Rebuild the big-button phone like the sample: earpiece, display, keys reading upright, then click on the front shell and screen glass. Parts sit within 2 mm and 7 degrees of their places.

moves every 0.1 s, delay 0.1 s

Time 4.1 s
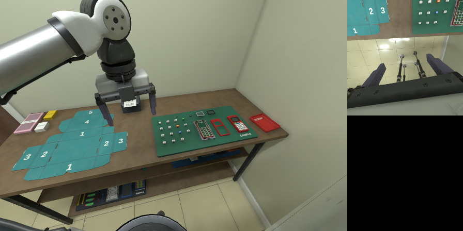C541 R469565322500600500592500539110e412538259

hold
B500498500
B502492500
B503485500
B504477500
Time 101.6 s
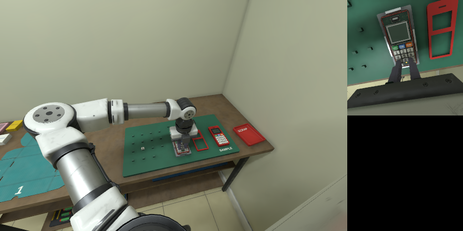C540 R508632345501600500597499523020e427557307

R461497501e477496471
R454499501
R451500500
R450500500
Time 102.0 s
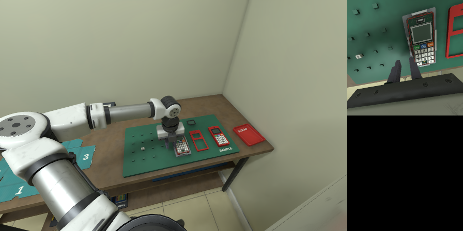C540 R490631346501600500597499523023e415557291

R450500501
R452501501
R459504501
R467507500
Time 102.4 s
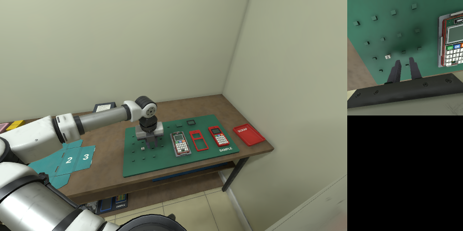C540 R471631346501600500597499523023e410558280

R480509500
R491509501500500500500
R498506500
R500502500
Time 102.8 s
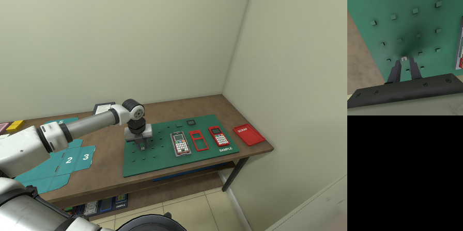C540 R461635346501600500597499523023e407561274

hold
R500500500
hold
R500503500
R500505500
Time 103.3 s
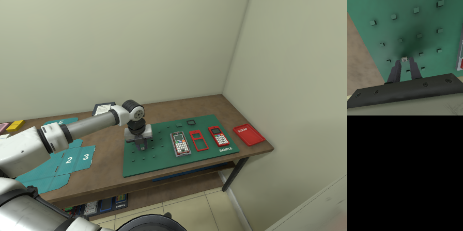C540 R461635346501600500597499523023e407561274

R500504500
R500502500
R500501500
R500501500500500500489
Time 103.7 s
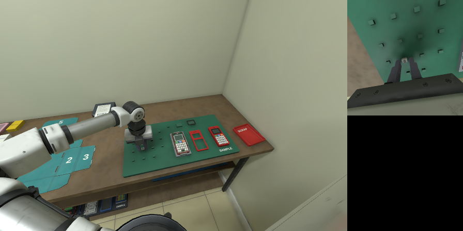C540 R461637346501600500597499523023e407562275

hold
R500500500
hold
hold
hold
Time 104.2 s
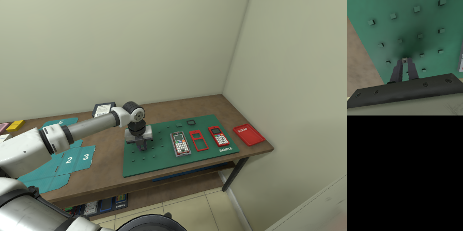C540 R461637346501600500597499523014e407562275

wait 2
R500494500
R502487500
R510482499
R521480498
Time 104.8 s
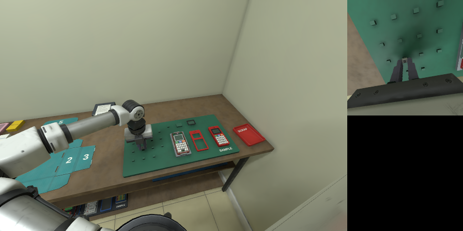C540 R462633346501600500597499523014e407559275

R536485498
R548493497
R553498496
R553500496
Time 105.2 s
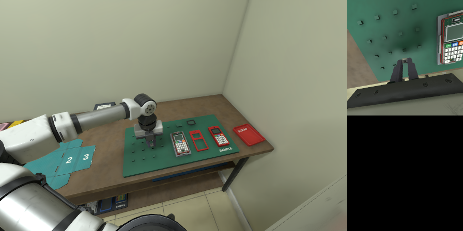C540 R476628345501600500597499523014e411556282

R553500496
R552501496
R546504496
R537507496
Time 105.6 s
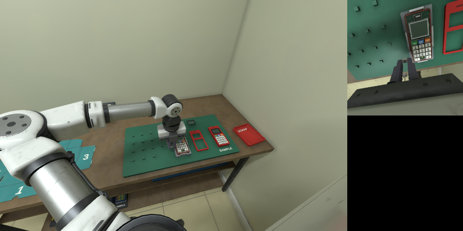C540 R501628343501600500597499523014e424555302

R522509498
R510510499
R503507500
hold
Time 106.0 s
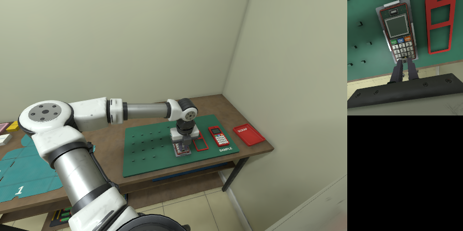C540 R510632342501600500597499523014e428556307

hold
hold
hold
R500503500
R500505500
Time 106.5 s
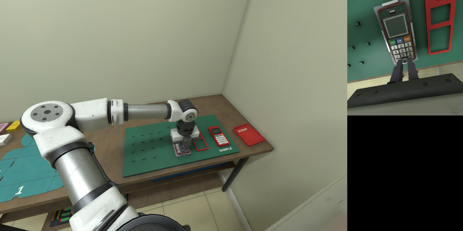C540 R510632342501600500597499523014e428556307

R500505500
R500503500500500500506
hold
hold
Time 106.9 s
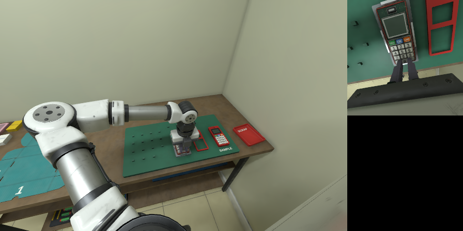C540 R510634342501600500597499523014e428557307

hold
hold
hold
R501496502
R505492505500500500540
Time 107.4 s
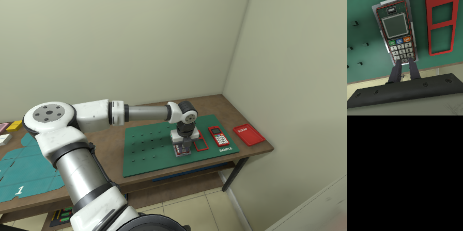C540 R510633342501600500597499523020e428557307

R514492513500500500540
R524494523500500500540
R532498531500500500540
R536501534500500500540
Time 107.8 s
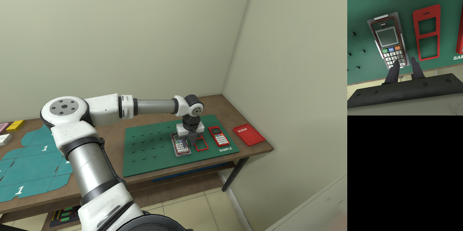C540 R519631351501600500597499523045e437557316

R533507530500500500528
R526512524
R515514515501500500500
R506513506
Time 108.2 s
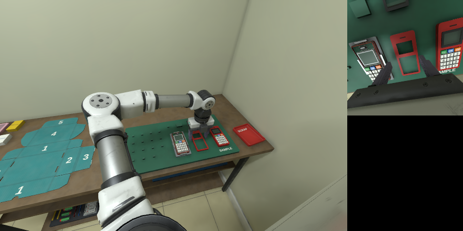C540 R530634361501600499597499523073e447560324

R501508501
hold
hold
hold
R500503499
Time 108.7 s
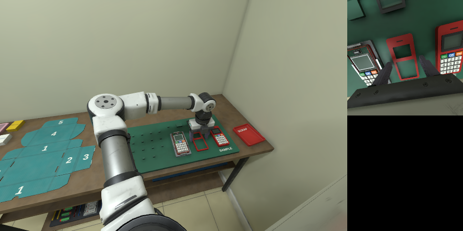C540 R531637362501600500597499523073e449562325

R500506499
R500506500
R500503500
hold
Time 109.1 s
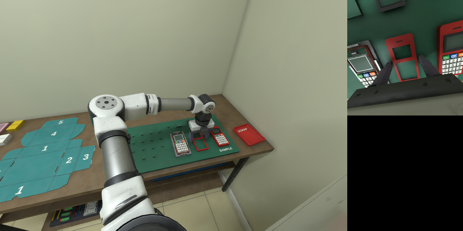C540 R531639362501600500597499523073e449563325

R500500500500500500483
hold
hold
hold
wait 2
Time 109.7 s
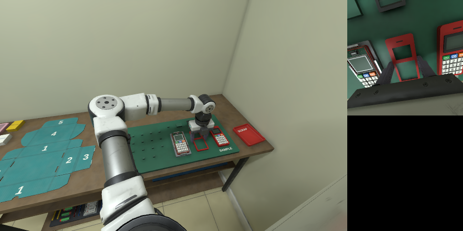C540 R531639362501600500597499523061e449563325

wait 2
R500495500
R499487499
R492478498500500501500
R482474496501500502500
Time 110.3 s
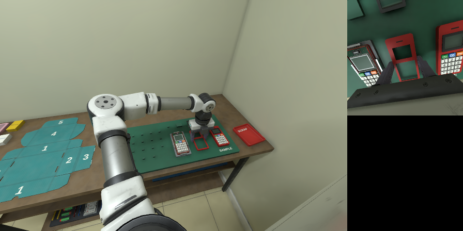C540 R531635362501600500597499523061e448561324

R467480493501500503500e477480480
R456490489501500503500
R455500489501500503500
R463506491501500503500
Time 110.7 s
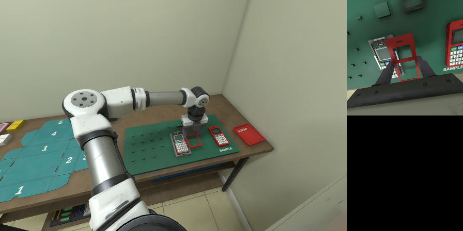C540 R515628358497600502597502523061e436554314

R477510495501500503500
R490511498
R497507499
hold
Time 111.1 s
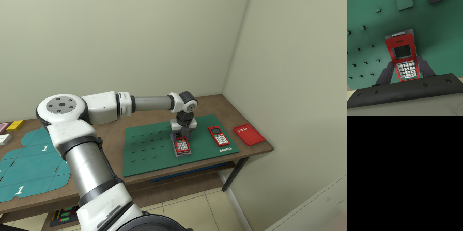C540 R507632356494600503597505523061e433555311

R500500500
hold
hold
R500501500
R500502500
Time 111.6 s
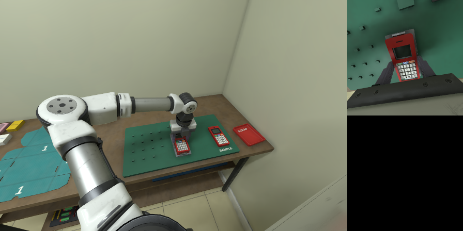C540 R507633356494600503597505523061e433555311

R500503500
R500503500
R500502500
R500501501
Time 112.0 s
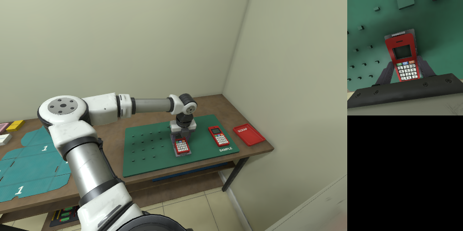C540 R507634356494600503597505523061e433555312

R500502501498500500500
R500502500496500499500
R499502500497500499500
R499501499
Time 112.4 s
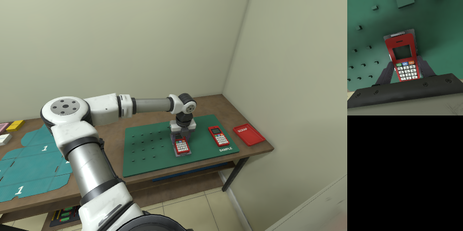C540 R507635356495600500597505523061e433557312

R499501499500500498500
R500501500500500497500
R500501500500500496500
R500501500501500496500
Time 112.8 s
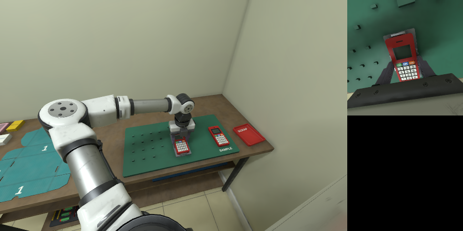C540 R506635356498600500597502523061e432558311

hold
hold
hold
R501501500500500500490
hold
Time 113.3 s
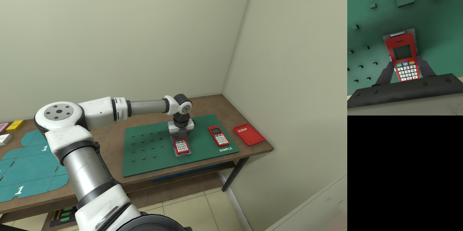C540 R506635356501600500597499523061e430559310

R500503500
R500504500
R500506500
R500508500
R500510500
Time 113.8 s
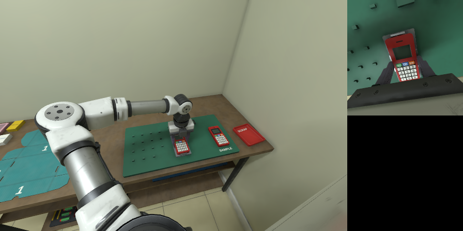C540 R506635356501600501597499523061e430559310

R500511500
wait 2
R500507500
R500504500
R501502500
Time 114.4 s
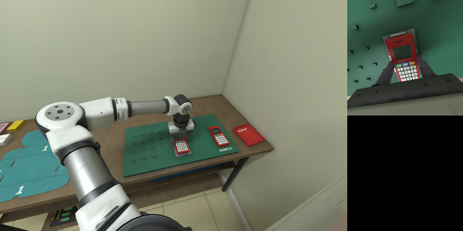C540 R506636357501600501597499523061e430559311

R501500500499500500510
R500500500499500500507
hold
hold
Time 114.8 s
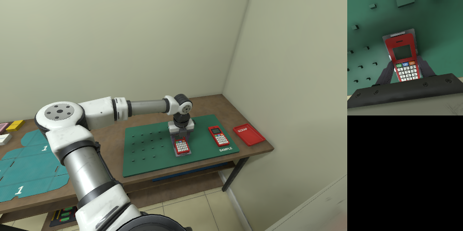C540 R506635356501600500597499523061e430559310

hold
hold
hold
hold
R501496502
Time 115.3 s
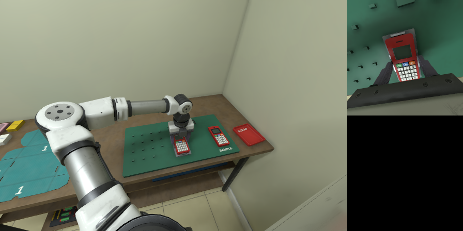C540 R506635356501600500597499523068e430559310

R503491506500500500490
R509491517
R515495529
R519498539
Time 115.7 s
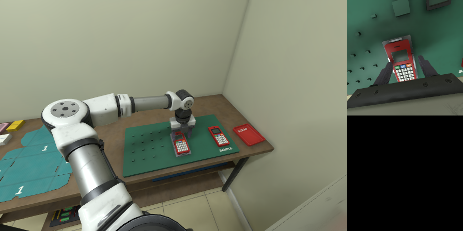C540 R509632362501600500597499523068e432558312

R521500545
R523500548
R523501547
R520504542
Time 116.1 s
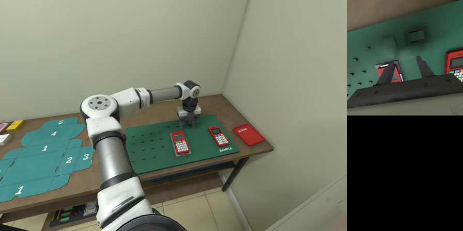C540 R519632381501600499597499523058e446562323

R516506534
R510508522
R505510511
R501507504
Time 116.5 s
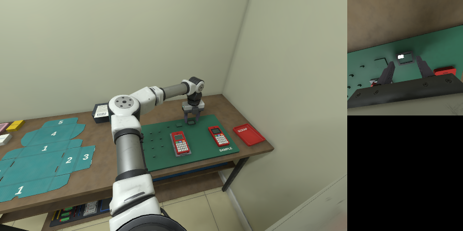C540 R525635394501600499597499523058e459567331

hold
hold
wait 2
R500503500
R500505499
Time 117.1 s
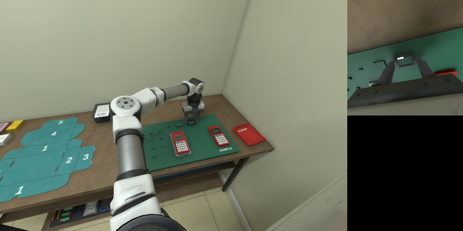C540 R525636394501600500597499523058e460568331

R500505499
hold
R500501500
R500500500500500500487
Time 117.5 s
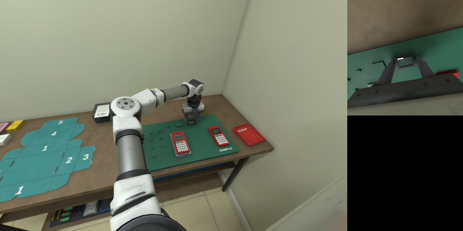C540 R525637394501600500597499523058e460568331

hold
hold
hold
hold
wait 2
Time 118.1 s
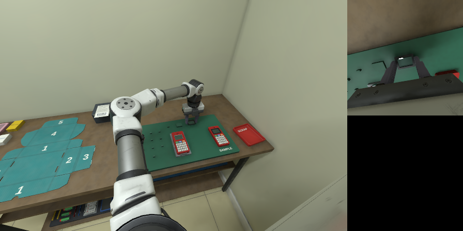C540 R525637394501600500597499523047e460568331

hold
R500495500
R499489499
R494482492
R488480482
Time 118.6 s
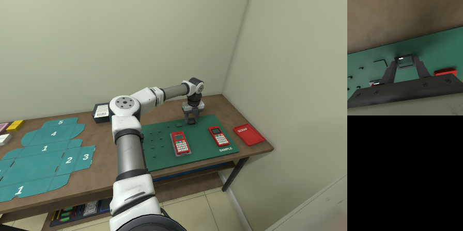C540 R524634393501600500597499523047e459567331

R481485470
R475493461
R472498457
R472500457
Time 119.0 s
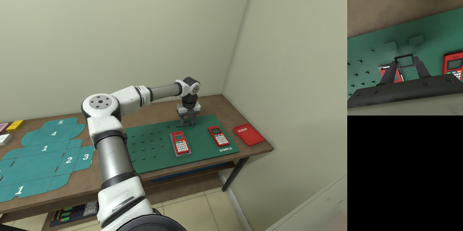C540 R514629377501600501597499523047e443560321

R476503461
R481507469
R488510481
R495511492
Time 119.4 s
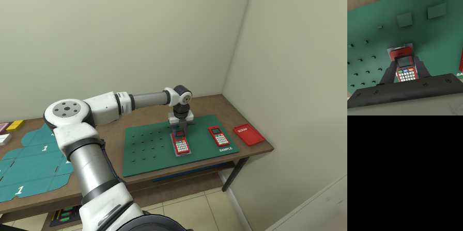C540 R506631364501600501597499523047e433559313

R499508497
hold
hold
hold
R500501500
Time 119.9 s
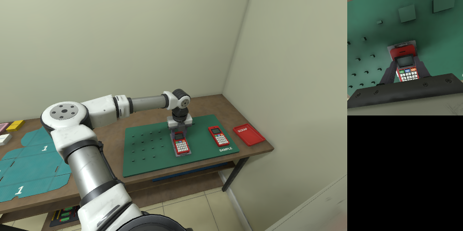C540 R505633363501600500597499523047e431560312

R500502500
hold
R500501500500500500508
hold
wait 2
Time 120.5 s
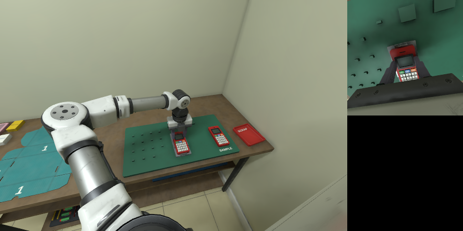C540 R505634363501600500597499523047e431560312

hold
hold
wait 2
R500497501
R500495501
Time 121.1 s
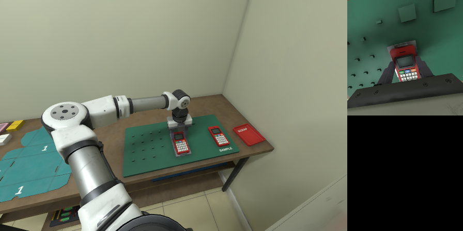C540 R505634363501600500597499523055e431560312

R500495500
R499497500
hold
R500500500
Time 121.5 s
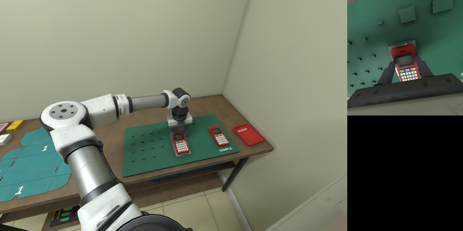C540 R505632363501600500597499523055e431559312

R500500500500500500482
hold
R500500500
hold
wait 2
